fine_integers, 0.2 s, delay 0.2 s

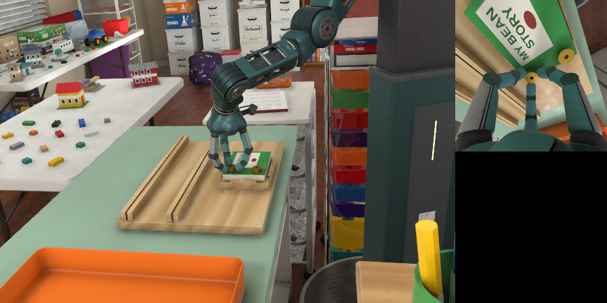R -30 468 845, 0 0 -100, -100 0 0, 22, tips 0 -19 153, 18 10 153, -16 9 152. Base. Camera -1093 686 1340, 90 -18 -39, -23 -97 -8
-3032,46845,84465,-22154,22236,-24,2233,0,-1888,15275,1788,1033,15291,-1633,943,15223,0,0,0

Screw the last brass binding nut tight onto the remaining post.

-3055,46750,84452,-29590,10678,8,2700,0,-2090,15224,1956,1171,15190,-1833,1043,15221,10,0,-4
